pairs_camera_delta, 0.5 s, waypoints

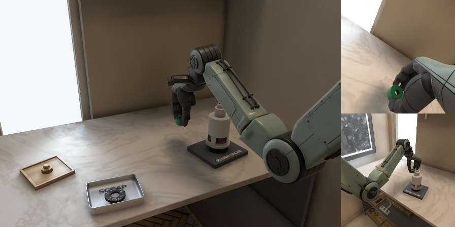R 38 14 1032, -1 91 42, -30 -40 87, 31, tips 20 29 148, 31 80 150, 7 79 150, -13 51 68. Base. Camera 550, 1 -91 -41

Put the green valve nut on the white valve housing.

position x=+45 y=-61 z=-43 rotation rx=-0.3 ry=-30.3 rz=-13.9 grip=-15 thumb thumb_x=+2 thumb_y=+25 thumb_z=-7 index index_x=-2 index_y=-13 index_z=-4 middle middle_x=+0 middle_y=-12 middle_z=-4 ring ring_x=+0 ring_y=+0 ring_z=+0 | base forward=+0 left=+0 turn_left=+0.0
